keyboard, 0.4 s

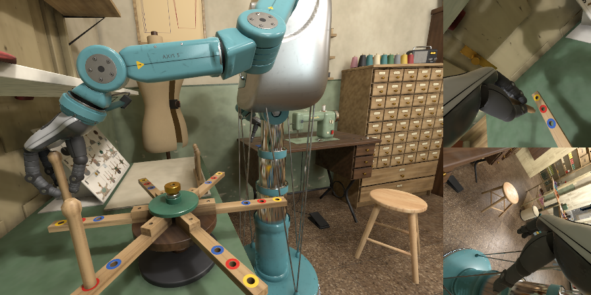R 215 250 1152, -3 96 -28, 100 4 3, 96, tips 15 -12 123, 21 106 124, 4 106 125. L -288 143 347, 0 100 0, 98 0 20, 3, tips 15 -36 124, 23 -51 125, 6 -59 125. Base. Camera 329, -1 24 97, 100 5 0

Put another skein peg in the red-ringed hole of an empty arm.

L> a1 f6 s1 x3
